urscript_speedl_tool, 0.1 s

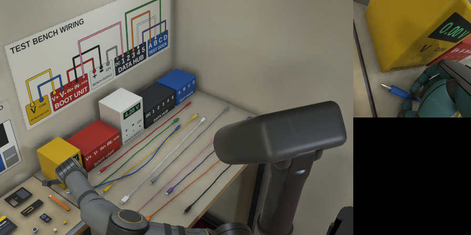R -303 995 894, -5 100 -5, 7 5 100, 6, tips 15 26 91, 15 53 92, 6 37 62. Base. Camera 995, 1 61 80, 100 -2 0

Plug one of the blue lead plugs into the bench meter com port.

speedl(in_tool([0.005, -0.004, -0.001, 0.00, 0.00, 0.00]), a=5)
rq_move(235)
set_thumb([0.000, 0.000, 0.000])
set_index([0.000, 0.000, 0.000])
set_middle([0.000, 0.000, 0.000])
set_base([0.000, 0.000, 0.00])
